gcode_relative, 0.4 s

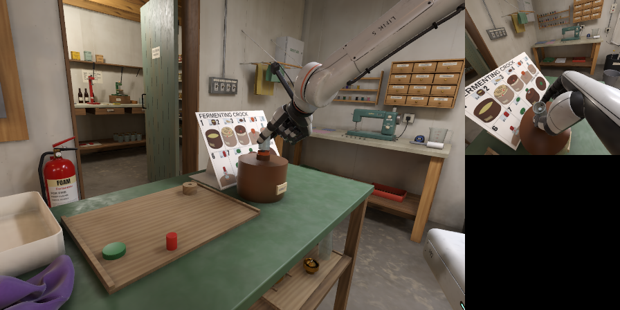R 614 -253 202, 67 -19 -71, -25 -97 2, 16, tips 21 41 176, 21 93 178, 10 64 89, -14 61 79, -32 59 72. Camera 418 526 341, 36 -90 -25, -92 -38 5

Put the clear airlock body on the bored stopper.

G91 G1 X-0.5 Y0.5 Z-9.1 A0.0 B0.0 C0.0 S1.5
